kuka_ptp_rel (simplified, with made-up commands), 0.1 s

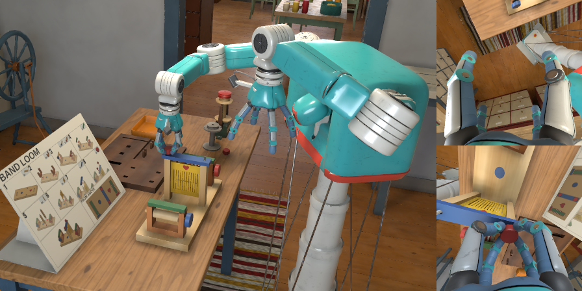R joints 75 32 -66 78 80 -91 115, 508 -114 201, 0 0 -100, 56 -83 0, 21, tips 0 -18 121, 17 0 121, 0 17 122, -17 0 122. L joints 94 77 -59 118 -63 103 -23, 348 269 433, 0 0 -100, 0 -100 0, 126, tips 0 73 123, 73 0 123, 0 -73 123, -73 0 123. Torso joints 550. Base. Camera 695 1226 915, -22 -86 -46, -97 22 6

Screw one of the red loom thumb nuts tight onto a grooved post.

R: PTP_REL {A1 0.09, A2 0.01, A3 -0.13, A4 0.08, A5 -0.06, A6 0.11, A7 11.49}
R: GRIP(6.4)
